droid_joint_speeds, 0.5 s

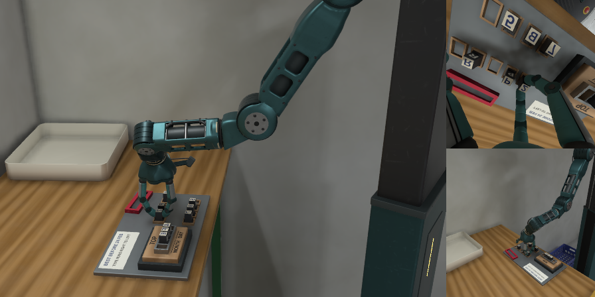R joints -28 23 61 -40 -87 -85, 481 137 45, 0 0 -100, -45 89 0, 83, tips 0 -115 131, 15 8 156, -15 9 156. Torso joints 824. Base. Camera -364 1090 780, 51 -76 -41, -83 -56 -1

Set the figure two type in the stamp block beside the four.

[-0.11, -0.11, 0.45, 0.00, -0.33, -0.13, 0.54, 0.000, 0.000, 0.000, 0.000, 0.000, 0.000, 0.000, 0.000, 0.000, 0.000, 0.000, 0.000, 0.000]
